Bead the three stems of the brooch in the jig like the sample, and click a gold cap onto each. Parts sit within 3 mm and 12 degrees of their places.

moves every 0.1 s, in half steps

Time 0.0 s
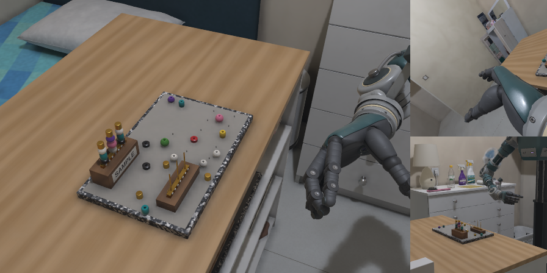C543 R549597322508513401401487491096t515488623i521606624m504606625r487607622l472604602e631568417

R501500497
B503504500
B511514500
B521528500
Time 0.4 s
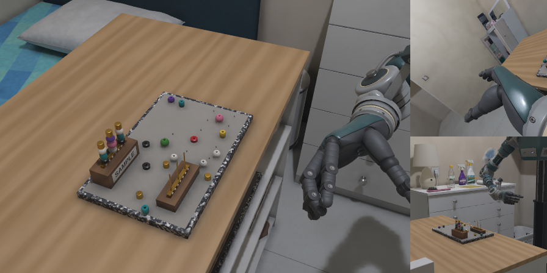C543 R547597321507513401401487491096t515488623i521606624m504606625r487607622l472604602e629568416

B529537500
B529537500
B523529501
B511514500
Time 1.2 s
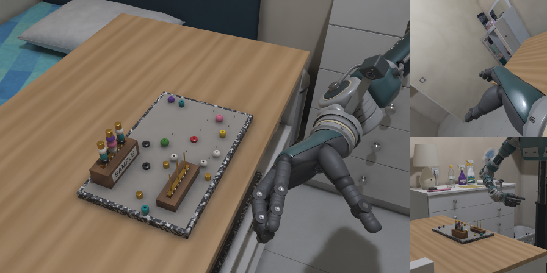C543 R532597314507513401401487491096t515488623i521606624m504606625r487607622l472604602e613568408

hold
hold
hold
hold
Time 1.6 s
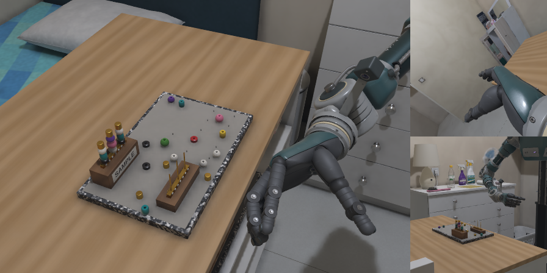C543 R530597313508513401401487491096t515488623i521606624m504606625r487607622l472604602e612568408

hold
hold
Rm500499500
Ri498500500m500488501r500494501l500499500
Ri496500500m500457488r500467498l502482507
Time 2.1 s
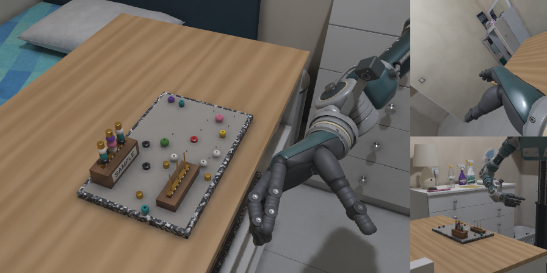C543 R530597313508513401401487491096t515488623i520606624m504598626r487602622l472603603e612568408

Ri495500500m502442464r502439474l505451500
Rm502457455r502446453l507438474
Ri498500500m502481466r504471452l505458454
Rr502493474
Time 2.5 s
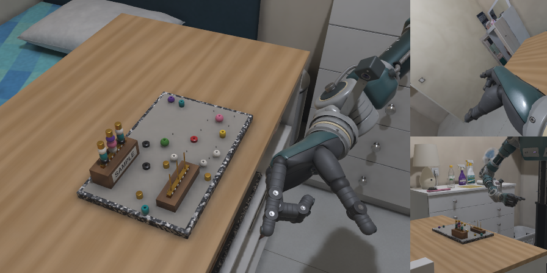C543 R530597313508513401401487491071t515488623i516605624m506544580r490540574l478538571e612568408

Rm500498493r500499492l501500481
Rm500500496r500500495l501501493
R497500504502502499500t500505501i500495501
R489502514505506497500t500510502i500490502l500500498
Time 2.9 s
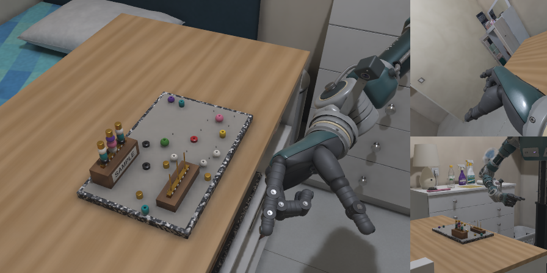C543 R530597314507513401401487492067t515491624i515602625m506543575r490540567l479540560e612568408

R474506533513510494500t500512501i500488501
R460510554518516491500t500511499i500487495
R448512571523520488500t500510494i500489491
R444512577527524487500t500511488i500489484
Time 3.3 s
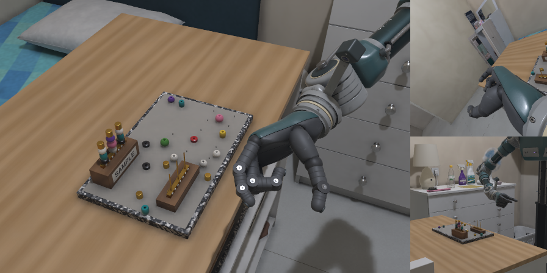C543 R521600326497526403400494502043t515506621i516584618m506544575r490540567l479539559e610562414

R441510579527526487500t501511484i501489487
R441512579527526487500t501510488i501490492
R441514579527524487500t500505493i500497497
R441512579529524486500t500503497i500497499
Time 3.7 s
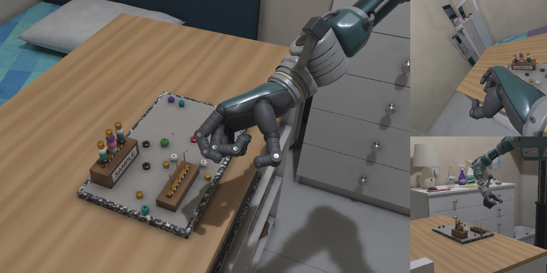C543 R508603342484544411402502519026t516517607i516574607m506544575r490540567l479539559e604552421

R441512579529524486500t500504499
R441512579529526486500t500503499i501497499m500500499r500501499
R443512578527526487500t500501500i500499500
R443512578527524487500i500499500e436436512
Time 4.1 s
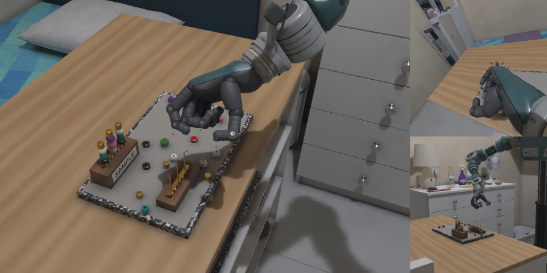C543 R496606359475561425407506536022t516520606i517572607m506544574r490540566l479539559e594540426

R443514578529524486500t500504499i500495499m500500498r500500498l500500499e431434505
R441514579529524486500t500499500i500500501m500500501r500499500l500500501e428438498
R442520576529524486500t500501501i499502501m500500501r500500501l500500501e429452488
R444526575529524486500t500499501i499503501r500500501e430460481
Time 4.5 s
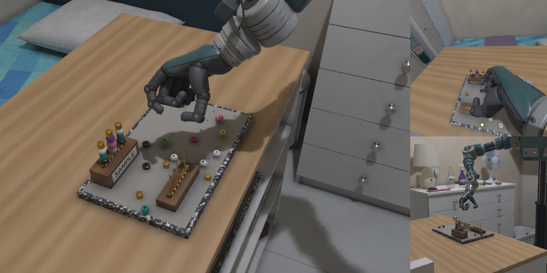C543 R484611376470576443415507552021t516521606i517572608m506543574r490540566l479539560e580528426

R446534572529524486500e428472471
R449544568527526487500e428486464
R455556558527526487500e437510458
R466572544527524487500e449540452
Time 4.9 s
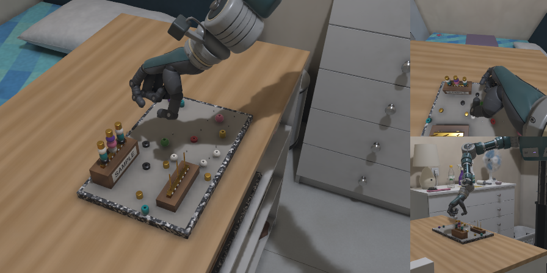C543 R474621390470588463426503567022t516521607i517572608m506544574r490540566l479539560e567525420

R480574528523520488500
R492566511516512492500
R498544501507506496500
hold
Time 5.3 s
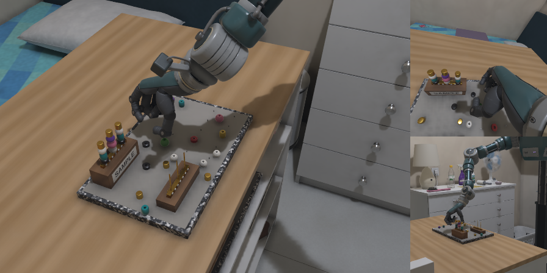C543 R472632393472592473431500573022t516521607i517572608m506544574r490540566l478539560e561534412

R504504498
hold
hold
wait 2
R500498496
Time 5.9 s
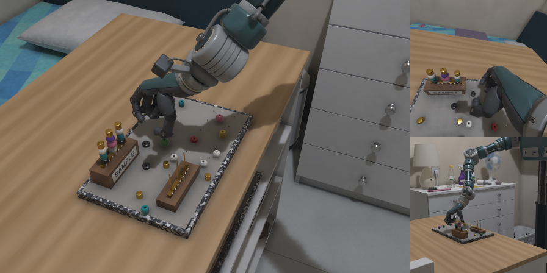C543 R472633394472592473432500573022t516521607i517572608m506544574r490540566l479539560e561535412

R502498495
R502498495
hold
hold
R496516496t501505500i501495500
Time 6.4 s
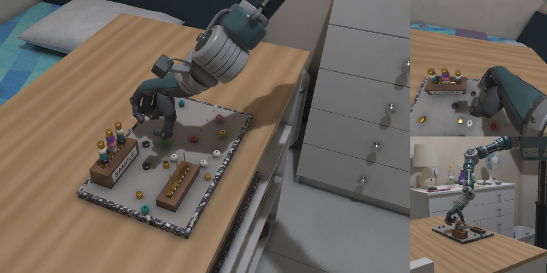C543 R472633393472592473432500573022t516521607i517572608m506544574r490540566l479539560e561535412

R492532493501500502500
R491542491i501495500
R492536493t500502500i500495500
R496528496t500502500i500495500
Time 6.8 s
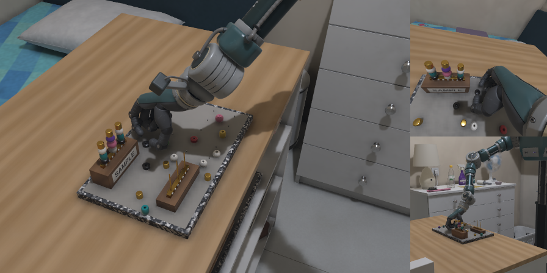C543 R470640392471592473432500573013t517526607i517565608m506543574r490540566l478539560e560541407

R498522496t500502500i500495500e490514480
R501516497t501503500i501495500e490510485
R499510498t501504500i501495500
Rt500504500i501495500
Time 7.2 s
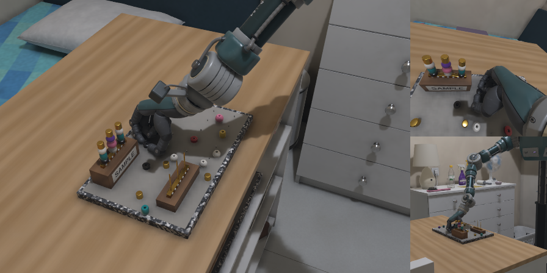C543 R469643392471592473431500573007t518530607i519559608m506543574r490540566l478539560e559543405

Rt500504500i500495500
Rt499504500i500495500
R500502500502500499500t500500499i500499499
Rt500501498i500498498m500500498r500500498l500500498
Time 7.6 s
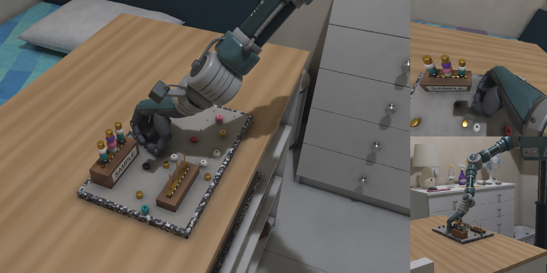C543 R469643392471592473431500573004t518531606i519557608m506543574r490540566l478539560e559543404

Rt500501499m500500497r500500497
Rt500503499i501497499m500500497r500500497l501500497
Rt500502500m500500497r500501498
R504498498
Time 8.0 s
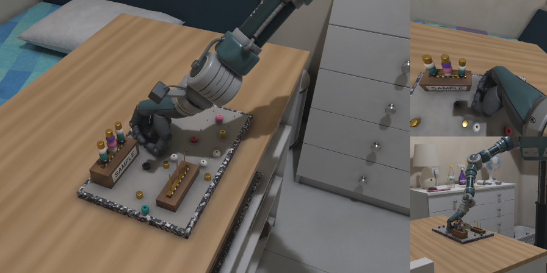C543 R469643392471592473431500573003t518532606i519557608m506544570r490541563l479539557e558543404

R502494499
R502490499
R502482499500494500500i500497499m500500499r500500499l500501499
R503470496500484500500
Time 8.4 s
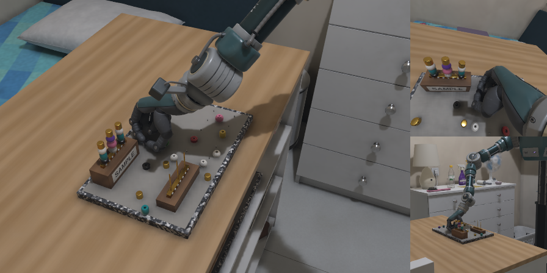C543 R470641392472592473430500571003t518532607i519557608m506544569r490541562l479540556e559542406

R503456492500474500500
R504446487500466500500
R509444478500460500500
R513448469500458500500
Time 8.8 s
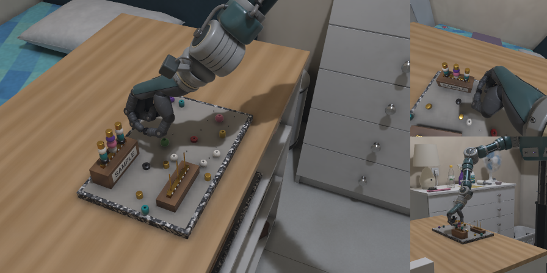C543 R471631389479592467415500552003t518532607i519557609m506544569r490541562l479540556e560533412

R518456455500458500500
R520464450500460500500
R522474445500460500500
R523480444500460500500
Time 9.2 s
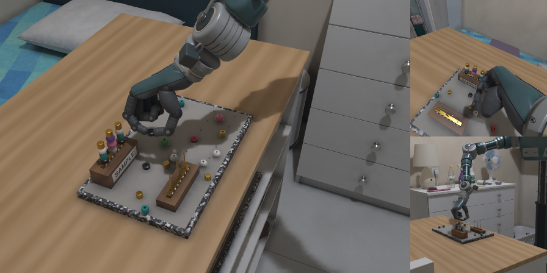C543 R475625379489592463404499527003t518532607i519557609m506544569r490541562l479540556e560525415

R524486441500458500500
R524488441498458501500
R524490441500460500500
R523494439499460498500
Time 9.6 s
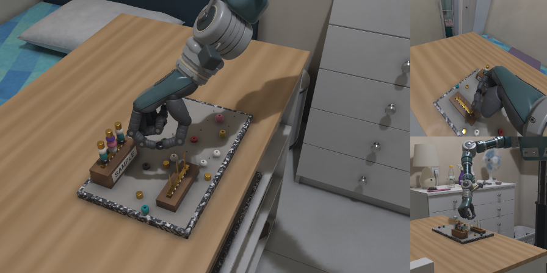C543 R481622368500592461400499499003t518532607i519557609m506544569r490541562l479540556e558522414

R522500442499460498500
R518510455500464500500
R513514471500476500500
R506510486500488500500
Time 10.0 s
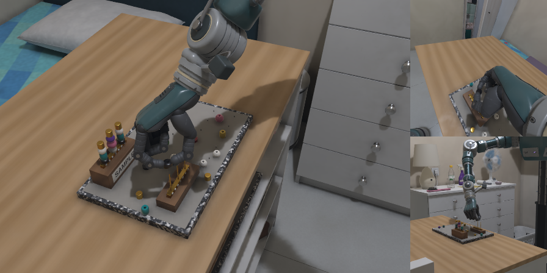C543 R484625360508592462403500478003t518532607i519557609m506544569r490541562l479540556e554522411

hold
hold
R503500492
R504502485
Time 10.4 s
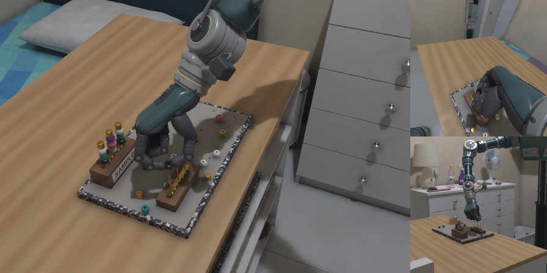C543 R484625360509592462403500477003t518532607i519557609m506544569r490541562l479540556e554522410

R504502480
R503504483
R502504490
R502506495
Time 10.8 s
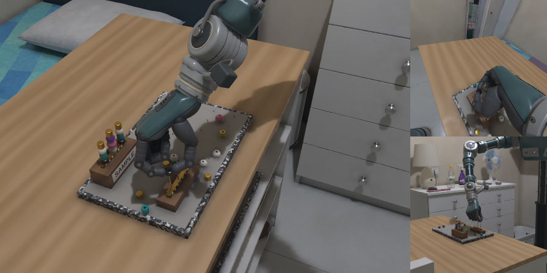C543 R484626358508592462403500477003t518532607i519557609m506544569r490541562l479540556e554523410

R501506497
R503508496
R501508497
R501510497
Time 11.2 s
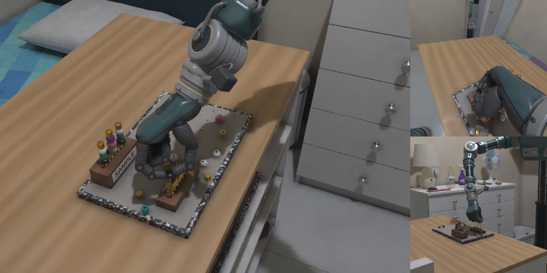C543 R484627357509592462403500477003t518532607i519557609m506544569r490541562l479540556e554524409

R501518497
R501528497
R501532497
R500530500
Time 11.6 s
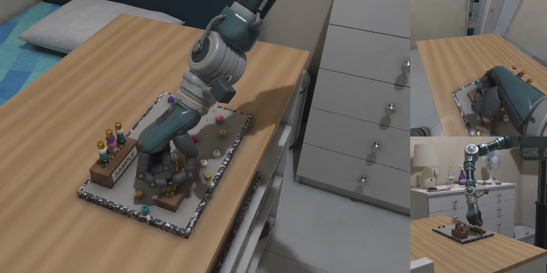C543 R484633357509592462403500477003t518532607i519557609m506544569r490541562l479540556e554529408

R502524499
R503518496
R501508497
hold
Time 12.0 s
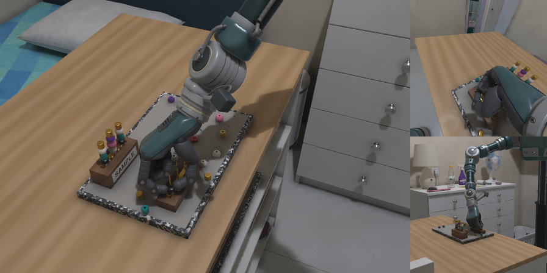C543 R484636357509592462403500477003t518532607i519557609m506544569r490541562l479540556e554533406

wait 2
R501502497i500498499
R501504497t499500500i500499500
Rt500499500i500501500
Rt500498500i500502500
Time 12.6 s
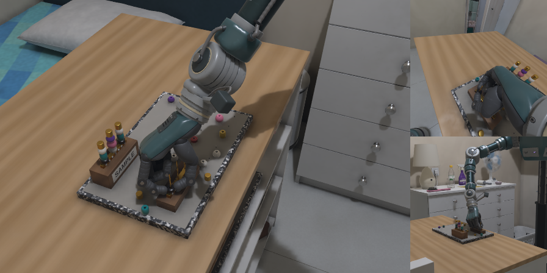C543 R484637358508592462403499477004t518532607i518557609m506544569r490541562l479540556e554533406

R503498496t501497501i500503500
R503494496t500496501i500503500
R501480497506508499500t499492499i499510499m500500502r500500502l500500501
R499466498511516499500t499495499m500500504l500499502
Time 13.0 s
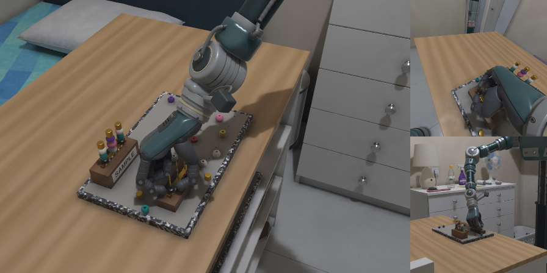C543 R484635357508593463402500479012t518526607i518563609m506543569r490541562l479540556e554532407

R497452495517526498500t500498499m500500504r500499503l500499503
R496448491520530499500t500501500m500500503r500500502e465426488
R486456485521532498500r500500502e453432468
R473474478521532498500m500500501l500500501e452456453
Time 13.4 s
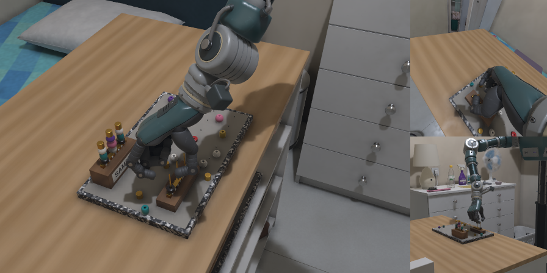C543 R483626357502596473400502498017t517524606i517569608m506543574r490541565l479539559e548518405

R468502476523532497500e456496444
R468526476523532497500e462526438
R476544479523532497500e472552440
R482548482521530498500e480564443
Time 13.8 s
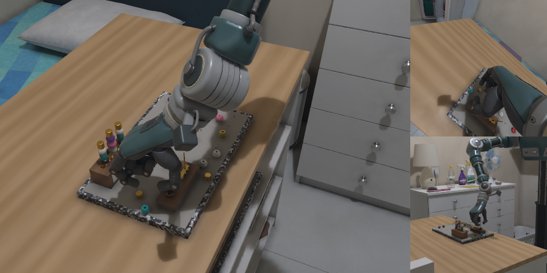C543 R476630353500599488402502521017t517525607i517569608m506543574r490541566l478539559e541521394

R492548488521528498500e496568455
R496542493518524500500e502564463
R501526497512516501500e504544478
R501510497
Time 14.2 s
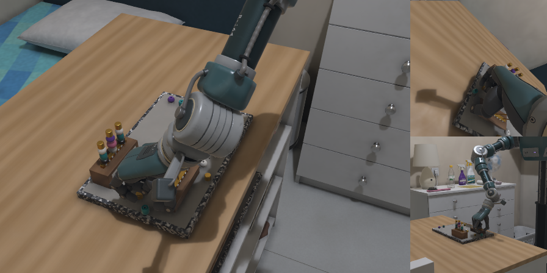C543 R475638352500600500407500537017t517525607i517569608m506543574r490541566l478539559e541533387

hold
hold
hold
R499508498t500505500i500495500
R497516499e507522496
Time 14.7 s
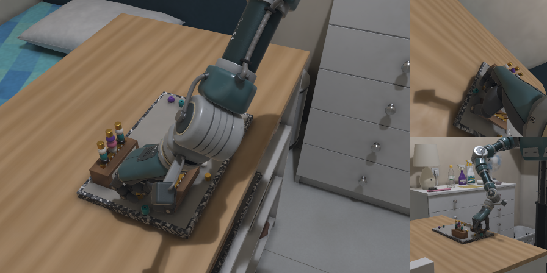C543 R475639352499600500407499537015t517525607i517568608m506543574r490541566l478539559e541534386

R497520499i500495500e512530496
R498518501t500502500i500495500e513530498
R500514500i501495500e511524499
R502512499t500502500i501495500e511522499
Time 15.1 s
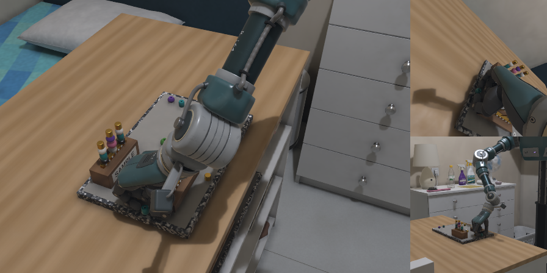C543 R474643352499600500407499537007t517530607i518562608m506543574r490541566l478539559e543539386

Rt500503500i501495500e510518502
Rt500504500i500495500
Rt500504500i500495500
Rt500500499i500499499
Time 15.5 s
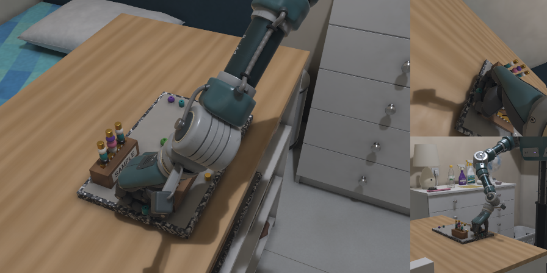C543 R474643353499600500407499537002t517533607i518557609m506543574r490541566l478539559e544541387

Rt501500498i501498498m500500498r500500498l501500499
Rt501502498i501497498m500500497r500500497l501500497
R501500497m500500497
R501490497500494500500t500502500m500500497r499500498e507504510
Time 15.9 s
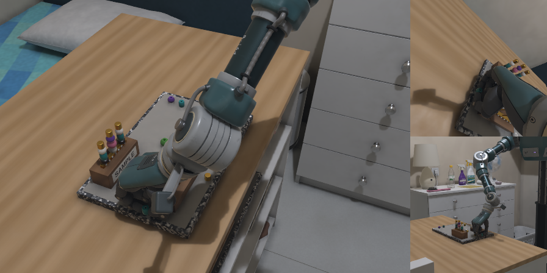C543 R474643353499600500407499537002t518533606i519557608m506543571r491540563l479539557e544541387

R501474497500486500500l500501499e513496525
R502454499500476500500r500501499e517486543
R502438504500466500500e521476556
R507430505500460500500e529472564
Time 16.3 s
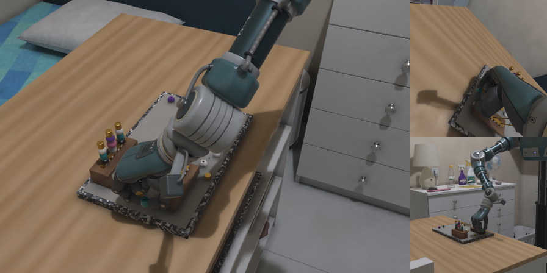C543 R475636353499600500403499523002t518533607i519557608m506543569r490541562l479540556e548539394

R512426510500458500500e527458563
R524436517500458500500e523446560
R537454529500458500500
R544482530500462500500
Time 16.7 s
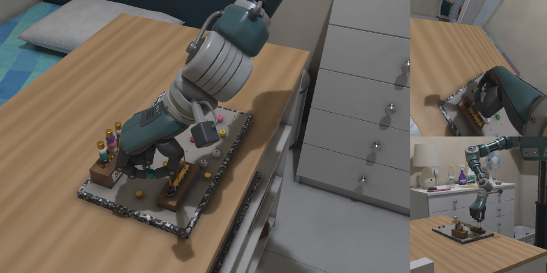C543 R479623356499600500400499494002t518533607i519557608m506543569r490541562l479540556e553529407

R538506526499468498500
R525518514499476498500
hold
R504504498
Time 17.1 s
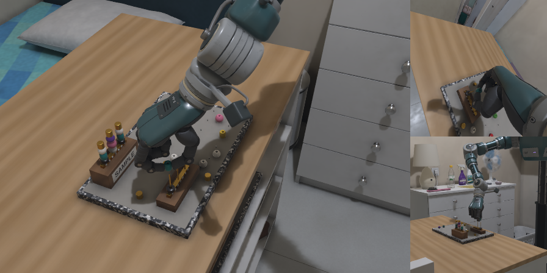C543 R484625361499600500403499477002t518533607i519557608m506543569r490541562l479540556e556527411

hold
hold
R502500495
R502500490
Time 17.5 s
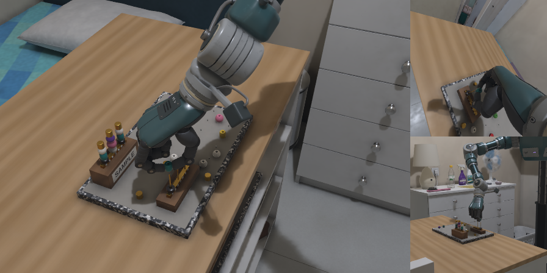C543 R484625360500600500403500477002t518533607i519557608m506543569r490541562l479540556e557527411

R501500488
R502502490
R504504494
R503506496
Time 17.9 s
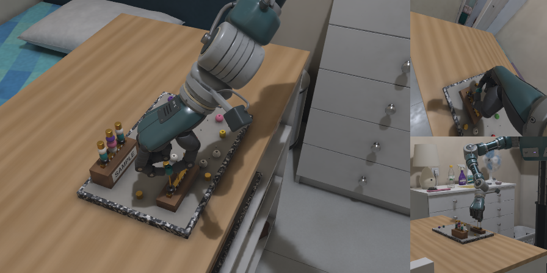C543 R484626359500600500403500477002t518533607i519557608m506543569r490541562l479540556e556528411

R501506497
R501506497
R501508497
R501512497
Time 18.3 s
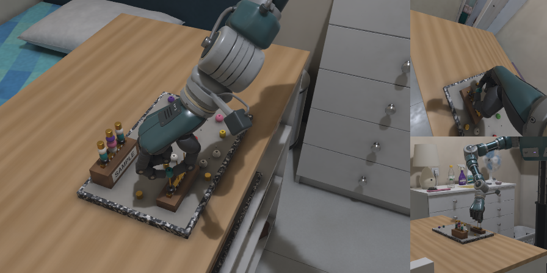C543 R484628359500600500403500477002t518533607i519557608m506543569r490541562l479540556e556529410

R501516497
R501520497
R501524497
R501524497
